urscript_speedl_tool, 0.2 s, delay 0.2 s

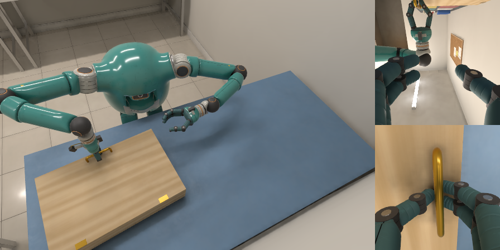R -359 908 453, -1 100 1, -51 -1 86, 4, tips 0 -11 145, 12 10 146, -12 10 146. L -40 791 556, -86 1 -50, 50 -7 -86, 46, tips 0 32 145, 12 -31 147, -12 -31 147. Base. Camera 1030, 4 82 57, 100 -5 0

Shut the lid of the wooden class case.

speedl(in_tool([0.000, 0.000, 0.000, 0.00, 0.00, 0.00]), a=5) # right
rq_move(224) # right
set_thumb([0.000, -0.013, 0.001]) # right
set_index([0.000, 0.017, 0.000]) # right
set_middle([0.000, 0.017, 0.000]) # right
speedl(in_tool([0.000, 0.000, 0.000, 0.00, 0.00, 0.00]), a=5) # left
rq_move(161) # left
set_thumb([0.000, 0.000, 0.000]) # left
set_index([0.000, 0.000, 0.000]) # left
set_middle([0.000, 0.000, 0.000]) # left
set_base([0.000, 0.000, 0.00])
